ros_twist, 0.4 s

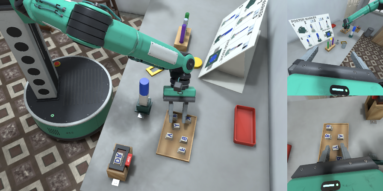R 548 -633 59, -10 -64 -76, -99 15 0, 36. L 550 97 365, 22 -87 -45, -97 -23 -4, 110. Base. Camera 361 -1108 931, 7 56 -83, 99 -11 1

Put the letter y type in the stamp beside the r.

right_twist: {linear: {x: -0.001, y: -0.027, z: -0.062}, angular: {x: 0.02, y: 0.00, z: 0.01}}
right_gripper: {position: 0.031}
left_twist: {linear: {x: 0.000, y: 0.000, z: 0.000}, angular: {x: 0.00, y: 0.00, z: 0.00}}
left_gripper: {position: 0.110}
cmd_vel: {linear: {x: 0.000, y: 0.000}, angular: {z: 0.000}}
